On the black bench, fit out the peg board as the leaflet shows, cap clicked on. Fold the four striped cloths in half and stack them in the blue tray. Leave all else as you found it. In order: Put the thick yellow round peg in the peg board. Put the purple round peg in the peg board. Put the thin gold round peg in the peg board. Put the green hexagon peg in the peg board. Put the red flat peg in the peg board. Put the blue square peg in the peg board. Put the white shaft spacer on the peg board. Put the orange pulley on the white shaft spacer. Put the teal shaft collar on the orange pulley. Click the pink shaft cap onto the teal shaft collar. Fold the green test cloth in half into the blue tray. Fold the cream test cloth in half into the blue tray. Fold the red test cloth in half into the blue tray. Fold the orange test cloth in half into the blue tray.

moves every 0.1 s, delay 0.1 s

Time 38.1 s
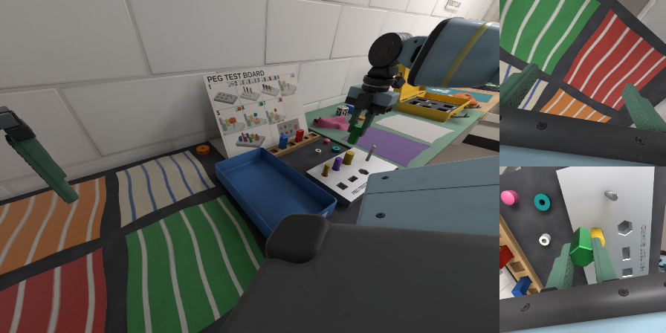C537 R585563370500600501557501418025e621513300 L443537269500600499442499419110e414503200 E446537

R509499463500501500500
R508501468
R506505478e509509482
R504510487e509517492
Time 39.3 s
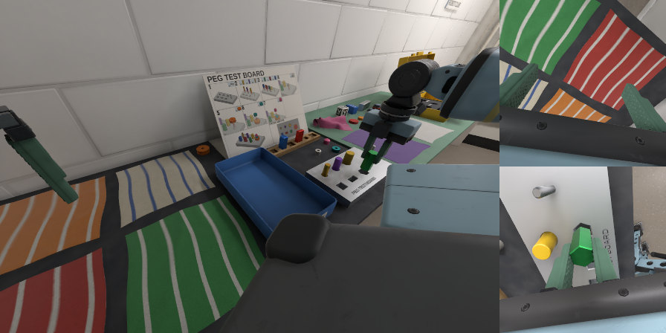C537 R589575355500600501556501417025e628520286 L443537269500600499442499419110e414502200 E446537

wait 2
R500502500
R500505500
R500507500
R500507500
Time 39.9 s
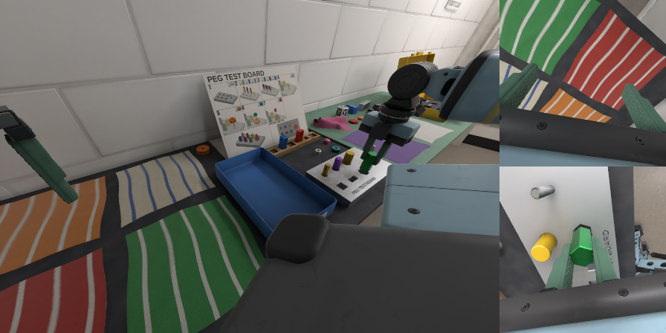C537 R589577355500600501556501417025e628521286 L443537269500600499442499419110e414502200 E446537

R500508500
R500508500
R500508500
R500507500
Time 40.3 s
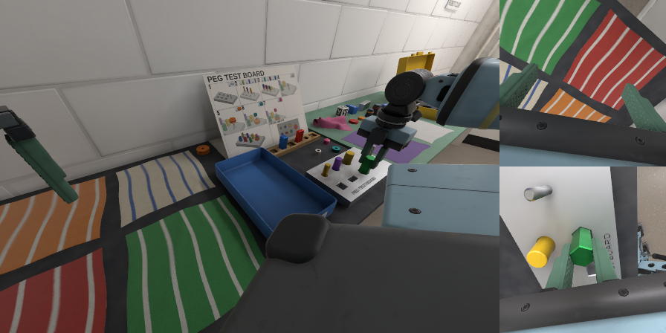C537 R589580355500600501556501417025e628522287 L443537269500600499442499419110e414502200 E446537

R500507500
R500506500
hold
hold
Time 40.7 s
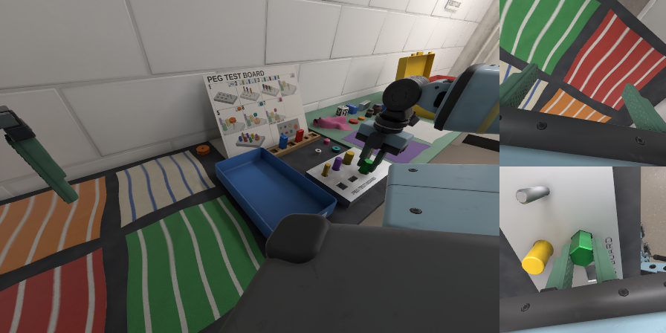C537 R589583355500600502556502417025e628522287 L443537269500600499442499419110e414503200 E446537

R500502500500500500517
hold
hold
hold
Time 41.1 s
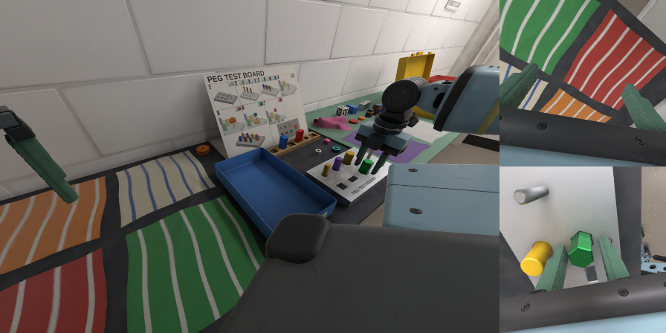C537 R589583355500600502556501417042e628522287 L443537269500600499442499419110e414503200 E446537

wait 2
R500496500
R500492500
R500485500
R500479500
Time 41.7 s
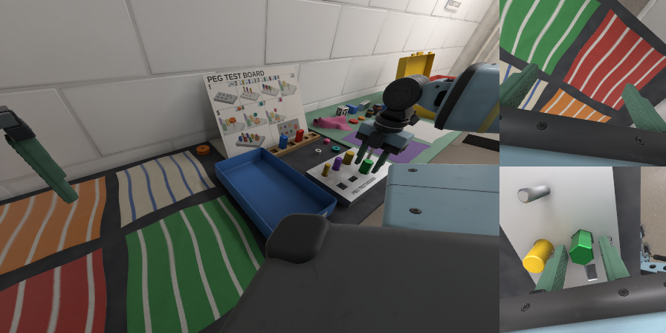C537 R589581355500600502556501417042e628521287 L443537269500600499442499419110e414502200 E446537

R500475500
R499474501e498496503
R494477507
R489482516499500500500
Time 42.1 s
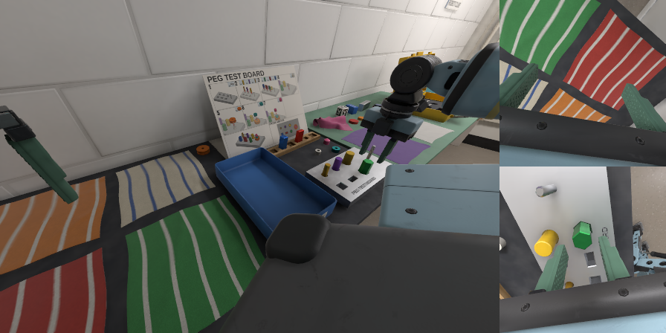C537 R588570355500600502556502417042e627519288 L443537269500600499442499419110e414503200 E446537

R484491525
R479497532
R477500535500499500500
R476501536
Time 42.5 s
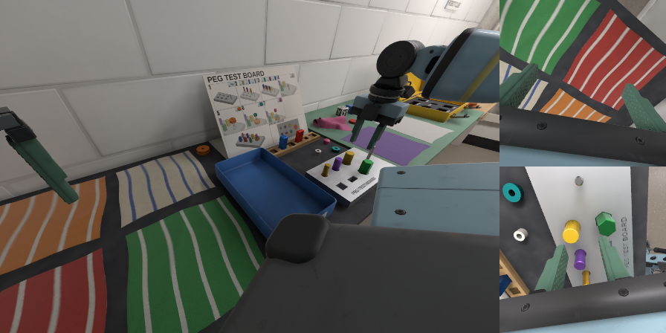C537 R581567366500600500556501417042e622518303 L443537269500600499442499419110e414503200 E446537

R476501537
R476501537
R476501536
R476501536500499500500e475520538
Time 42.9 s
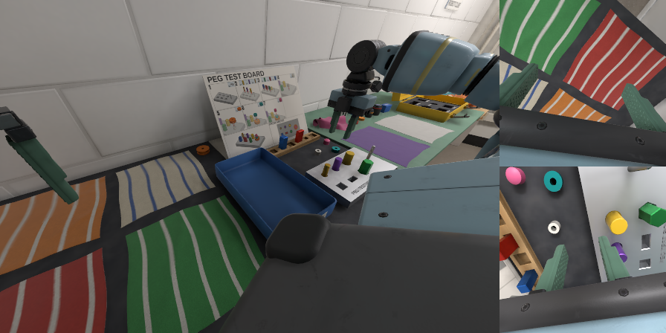C537 R570567382500600500557500418042e612522320 L443537269500600499442499419110e414503200 E446537

R476501537e471526540
R477501535e469531538
R484501524e476525527
R491500513e486516514
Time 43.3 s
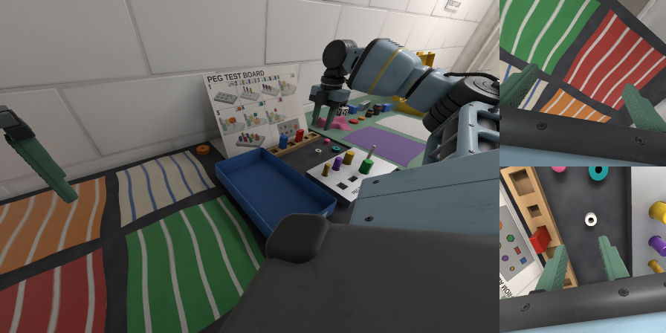C537 R560568397499600499557500418042e600534335 L443537269500600499442499419110e414502200 E446537

R495499508e491510508
R496499507
R495500508
R495501507
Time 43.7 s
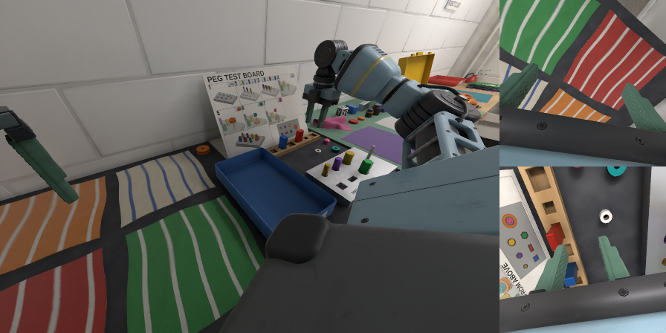C537 R558567400500600500557500418042e596539339 L443537269500600499442499419110e414503200 E446537

R497503507
R498503507500500500500
R496501507e488509507 Le501500500
R492502511e485506510
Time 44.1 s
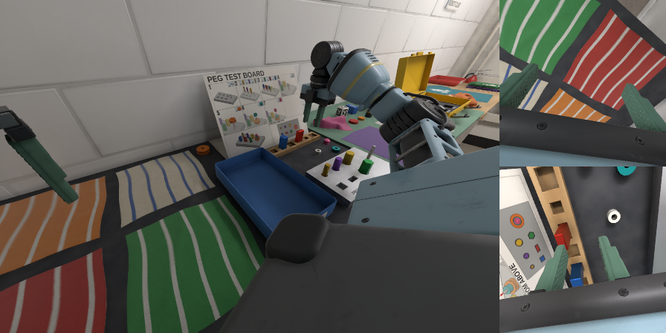C537 R556569403499600500557500418042e591544342 L443537269500600499442499419110e414502200 E446537

R489505516e480504511 Le500500500
R489512514e484504508
R494517509e495503504
R498519504
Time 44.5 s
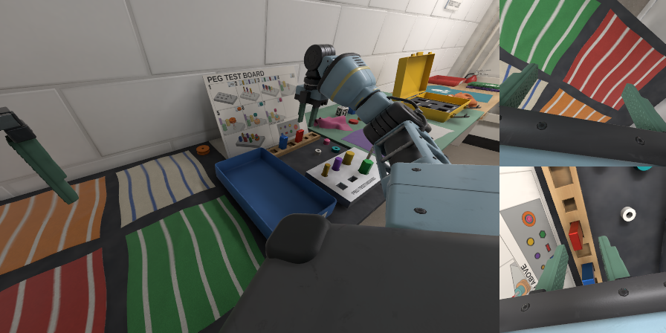C537 R552572409500600500558500418042e586545345 L443537269500600499442499419110e415502200 E446537

R500518501500500500500
R500519500
R499519500
R500515500
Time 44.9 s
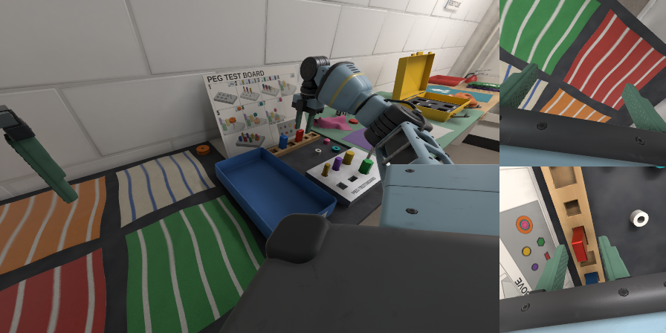C537 R552580409500600499558499418042e588546344 L443537269500600499442499419110e414502200 E446537

R500511500
R500506500
hold
hold
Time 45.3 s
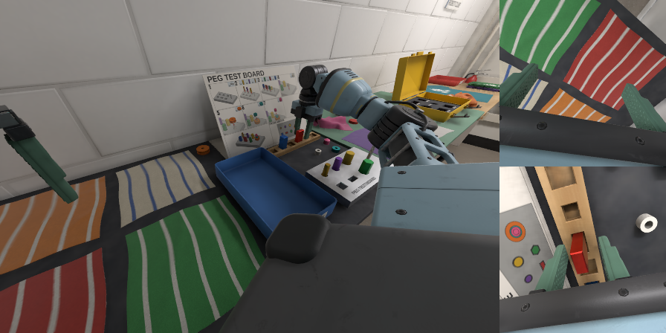C537 R552584409500600499558500418042e589546343 L443537269500600499442499419110e414502200 E446537

R498500500
R496500500500499500500
R494500500
R494500500500499500500
hold
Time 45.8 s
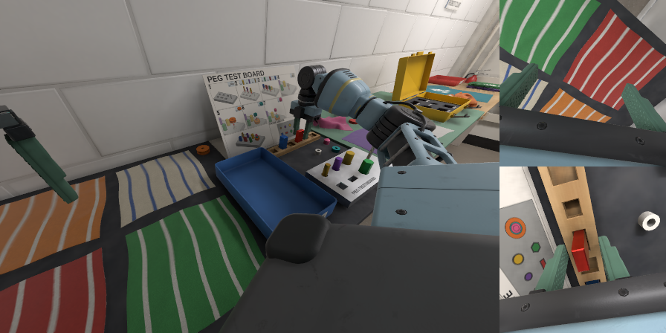C537 R550584409500600499559499419042e588546344 L443537269500600499442499419110e414502200 E446537

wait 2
R500500500500500500460
hold
R500500500
hold
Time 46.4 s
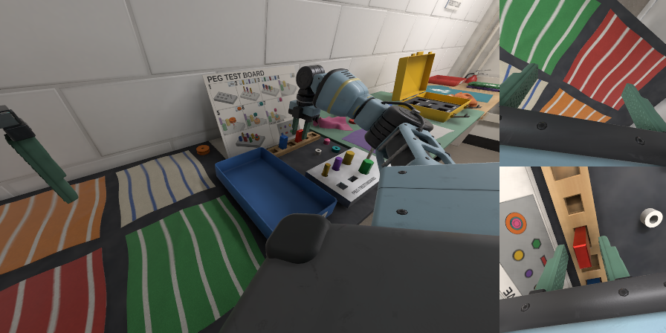C537 R549584409500600499559499419042e587546344 L443537269500600499442499419110e414502200 E446537

hold
hold
hold
hold
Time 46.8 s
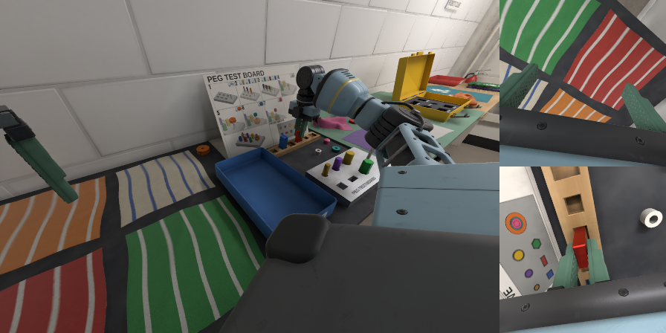C537 R549584409500600499559499419014e587546344 L443537269500600499442499419110e414502200 E446537

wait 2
R500496500
R500491500
R500484500
R500479500
R500476500
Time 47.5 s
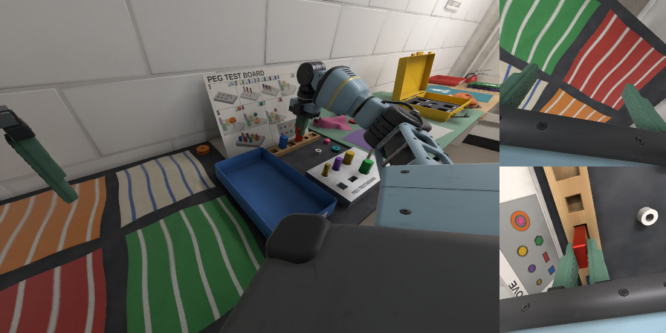C537 R550579409500600499559500419014e586546345 L443537269500600499442499419110e414502200 E446537

R500476499
R501480498e496495503
R501484498e500492501
R501486498e501489499 Le500500500
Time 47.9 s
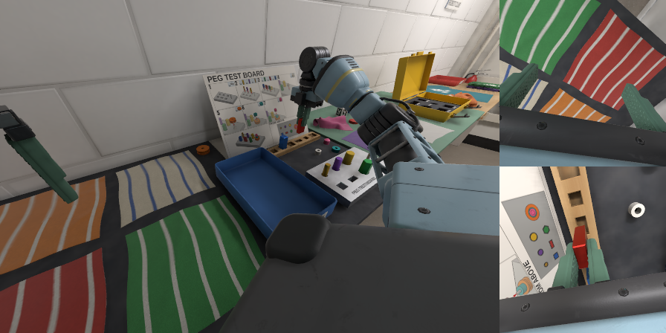C537 R550570409500600500559500419014e583544346 L443537269500600499442499419110e414502200 E446537

R502488495e504491498
R503491492e509493496 Le500500499
R504494491e510495494
R504494491e511496494 Le500501500
